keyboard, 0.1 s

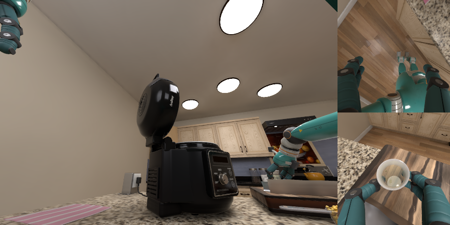R 519 24 630, -7 70 71, 99 -1 10, 35, tips 0 -27 145, 12 25 146, -12 26 146. L -340 -191 82, 0 100 0, 90 0 43, 126, tips 0 75 145, 12 -74 147, -12 -74 147. Camera 1052, 0 -48 88, 100 0 0

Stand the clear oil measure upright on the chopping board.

R> x15 thumb 0 -5 1 index 0 4 1 middle 0 4 1
